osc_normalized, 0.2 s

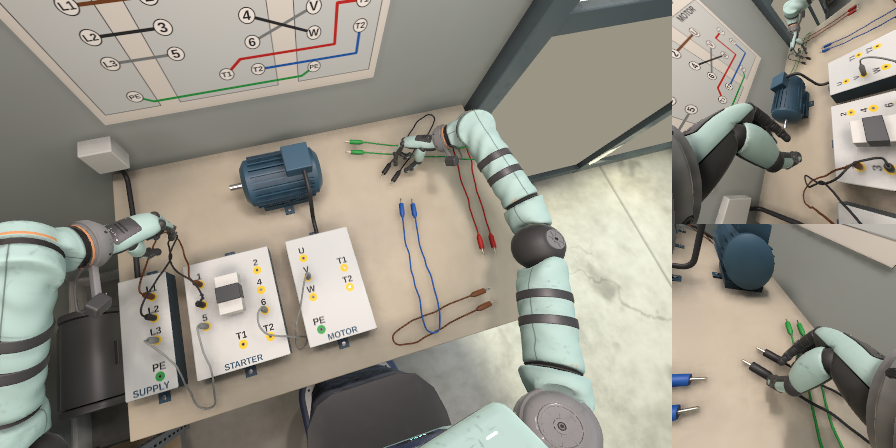R 687 -242 31, -24 28 -93, 76 65 0, 10, tips 13 24 104, 13 56 105, 6 37 62. L 549 299 227, 0 0 -100, -61 79 0, 10, tips 13 -23 104, 13 -55 106, 6 -37 62. Base. Camera 331 86 781, 30 -14 -94, -27 -96 6

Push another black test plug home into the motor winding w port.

[-0.029, 0.018, -0.060, 0.000, 0.000, 0.000, 0.77, 0.000, 0.000, 0.000, 0.000, 0.000, 0.000, 0.000, 0.000, 0.000, 0.000, 0.000, 0.000, 0.000, 0.000, 0.000, 0.75, 0.000, 0.000, 0.000, 0.000, 0.000, 0.000, 0.000, 0.000, 0.000, 0.000, 0.000, 0.000]
